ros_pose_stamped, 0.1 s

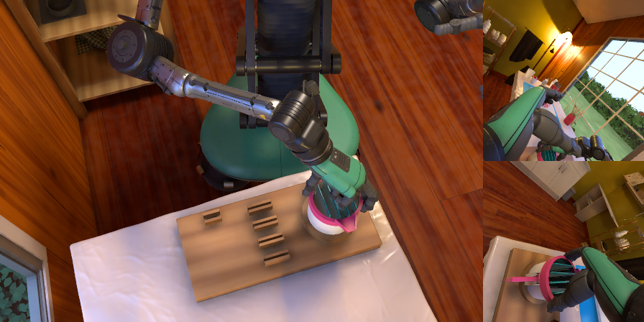R 546 60 869, 23 -8 -97, 24 97 -2, 91, tips 15 -5 125, 24 102 125, 6 101 126, -10 42 56, -22 41 51. L 439 217 1142, 35 -93 -13, -93 -33 -17, 96, tips 15 12 123, 21 -106 124, 4 -106 125, -13 -107 122, -28 -104 102. Camera 880 -88 1716, -44 -3 -90, 0 100 -3
right_pose: {position: {x: 0.5462, y: 0.0599, z: 0.8694}, orientation: {x: 0.120, y: 0.985, z: -0.026, w: 0.119}}
right_gripper: {position: 0.0909}
right_thumb: {thumb_x: 0.0146, thumb_y: -0.0047, thumb_z: 0.1250}
right_index: {index_x: 0.0241, index_y: 0.1016, index_z: 0.1251}
right_middle: {middle_x: 0.0064, middle_y: 0.1009, middle_z: 0.1255}
right_ring: {ring_x: -0.0097, ring_y: 0.0424, ring_z: 0.0561}
right_little: {little_x: -0.0216, little_y: 0.0413, little_z: 0.0512}
left_pose: {position: {x: 0.4392, y: 0.2165, z: 1.1423}, orientation: {x: 0.582, y: -0.478, z: 0.572, w: 0.325}}
left_gripper: {position: 0.0960}
left_thumb: {thumb_x: 0.0150, thumb_y: 0.0120, thumb_z: 0.1231}
left_index: {index_x: 0.0211, index_y: -0.1056, index_z: 0.1242}
left_middle: {middle_x: 0.0040, middle_y: -0.1062, middle_z: 0.1253}
left_ring: {ring_x: -0.0126, ring_y: -0.1069, ring_z: 0.1215}
left_little: {little_x: -0.0281, little_y: -0.1044, little_z: 0.1022}

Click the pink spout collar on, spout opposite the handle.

right_pose: {position: {x: 0.5454, y: 0.0601, z: 0.8581}, orientation: {x: 0.120, y: 0.985, z: -0.026, w: 0.119}}
right_gripper: {position: 0.0762}
right_thumb: {thumb_x: 0.0152, thumb_y: 0.0303, thumb_z: 0.1260}
right_index: {index_x: 0.0228, index_y: 0.0817, index_z: 0.1281}
right_middle: {middle_x: 0.0062, middle_y: 0.0807, middle_z: 0.1254}
right_ring: {ring_x: -0.0098, ring_y: 0.0417, ring_z: 0.0562}
right_little: {little_x: -0.0213, little_y: 0.0414, little_z: 0.0513}
left_pose: {position: {x: 0.4392, y: 0.2164, z: 1.1422}, orientation: {x: 0.582, y: -0.478, z: 0.572, w: 0.325}}
